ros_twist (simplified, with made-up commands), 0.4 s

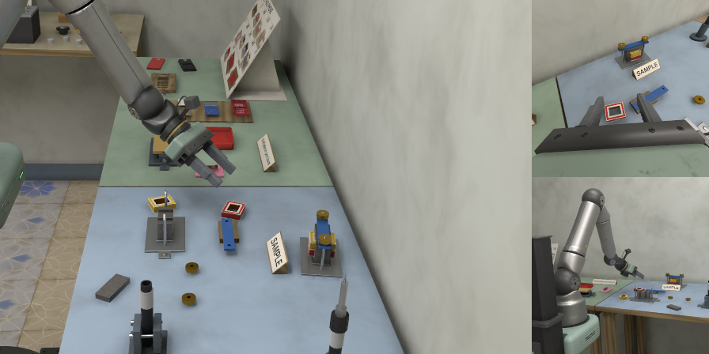R 607 -86 103, 73 -39 -57, -47 -88 0, 59. Base. Camera 521 -1329 746, 13 88 -46, 99 -11 6

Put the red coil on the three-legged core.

twist: {linear: {x: 0.032, y: 0.026, z: -0.124}, angular: {x: 0.01, y: 0.00, z: 0.32}}
gripper: {position: 0.059}
cmd_vel: {linear: {x: 0.000, y: 0.000}, angular: {z: 0.000}}
